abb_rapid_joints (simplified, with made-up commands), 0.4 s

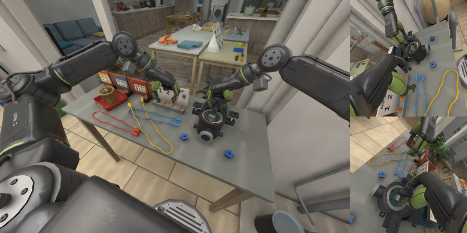R joints 97 21 -82 81 110 -67 -29, 496 31 169, 3 0 -100, 5 100 0, 13, tips 15 30 124, 24 57 125, 6 59 126, -10 43 56, -22 42 51. L joints 96 68 -76 111 109 -71 -15, 429 224 187, 0 -1 -100, -50 86 -1, 44, tips 15 -17 124, 23 -77 126, 6 -77 125, -10 -40 66, -22 -39 60. Torso joints 312. Base. Head 24 46. Camera 96 34 482, 63 28 -72, 41 -91 0
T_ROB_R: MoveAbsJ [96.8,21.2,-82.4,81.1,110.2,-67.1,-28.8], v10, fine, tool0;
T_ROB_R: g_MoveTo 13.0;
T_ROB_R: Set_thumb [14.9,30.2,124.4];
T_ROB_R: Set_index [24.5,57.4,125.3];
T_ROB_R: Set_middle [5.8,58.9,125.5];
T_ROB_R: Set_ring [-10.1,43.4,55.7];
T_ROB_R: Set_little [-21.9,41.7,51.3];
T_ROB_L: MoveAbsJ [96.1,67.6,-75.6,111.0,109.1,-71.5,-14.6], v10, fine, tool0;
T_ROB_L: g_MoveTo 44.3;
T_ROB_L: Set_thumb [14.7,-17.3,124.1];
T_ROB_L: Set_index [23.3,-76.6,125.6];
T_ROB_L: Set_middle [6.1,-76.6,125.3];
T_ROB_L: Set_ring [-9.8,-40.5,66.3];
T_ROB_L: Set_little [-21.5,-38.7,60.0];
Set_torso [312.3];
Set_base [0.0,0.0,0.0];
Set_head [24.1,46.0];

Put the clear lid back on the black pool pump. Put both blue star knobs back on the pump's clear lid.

T_ROB_R: MoveAbsJ [95.7,21.5,-82.7,81.9,109.4,-66.2,-28.7], v30, fine, tool0;
T_ROB_R: g_MoveTo 0.0;
T_ROB_R: Set_thumb [18.2,47.2,119.3];
T_ROB_R: Set_index [22.0,46.4,120.8];
T_ROB_R: Set_middle [5.3,53.1,123.3];
T_ROB_R: Set_ring [-10.3,43.7,55.4];
T_ROB_R: Set_little [-21.2,40.8,52.1];
T_ROB_L: Set_thumb [14.7,-17.3,124.2];
T_ROB_L: Set_index [23.3,-76.6,125.5];
T_ROB_L: Set_middle [6.0,-76.7,125.2];
T_ROB_L: Set_little [-21.3,-38.6,60.0];
